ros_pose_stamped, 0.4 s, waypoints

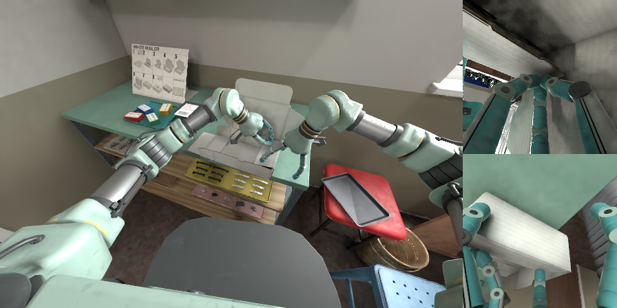R 507 -131 54, 4 30 -95, -97 25 3, 134, tips 0 -75 147, 65 37 147, -65 37 147. L 585 -85 80, 8 -70 -71, 56 62 -55, 0, tips 0 7 147, 6 -3 148, -6 -3 148. Base. Head 7 46. Camera 106 8 491, 69 8 -72, 12 -99 0
right_pose: {position: {x: 0.5074, y: -0.1311, z: 0.0536}, orientation: {x: -0.605, y: 0.782, z: 0.106, w: 0.109}}
right_gripper: {position: 0.1341}
right_thumb: {thumb_x: 0.0000, thumb_y: -0.0750, thumb_z: 0.1473}
right_index: {index_x: 0.0651, index_y: 0.0374, index_z: 0.1467}
right_middle: {middle_x: -0.0649, middle_y: 0.0375, middle_z: 0.1470}
left_pose: {position: {x: 0.5854, y: -0.0848, z: 0.0799}, orientation: {x: 0.255, y: 0.889, z: -0.352, w: 0.146}}
left_gripper: {position: 0.0000}
left_thumb: {thumb_x: 0.0000, thumb_y: 0.0075, thumb_z: 0.1467}
left_index: {index_x: 0.0056, index_y: -0.0030, index_z: 0.1476}
left_middle: {middle_x: -0.0058, middle_y: -0.0030, middle_z: 0.1477}
base: {forward: 0.0000, left: 0.0000, turn_left: 0.000}
head: {pan: 0.116, tilt: 0.805}

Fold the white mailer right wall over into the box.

right_pose: {position: {x: 0.5026, y: -0.1293, z: 0.0522}, orientation: {x: -0.597, y: 0.788, z: 0.115, w: 0.100}}
right_gripper: {position: 0.1321}
right_thumb: {thumb_x: 0.0000, thumb_y: -0.0742, thumb_z: 0.1470}
right_index: {index_x: 0.0651, index_y: 0.0373, index_z: 0.1468}
right_middle: {middle_x: -0.0641, middle_y: 0.0369, middle_z: 0.1466}
left_pose: {position: {x: 0.5857, y: -0.0860, z: 0.0536}, orientation: {x: 0.255, y: 0.889, z: -0.352, w: 0.146}}
left_gripper: {position: 0.0514}
left_thumb: {thumb_x: 0.0000, thumb_y: -0.0245, thumb_z: 0.1217}
left_index: {index_x: -0.0334, index_y: 0.0190, index_z: 0.1046}
left_middle: {middle_x: 0.0342, middle_y: 0.0190, middle_z: 0.1047}
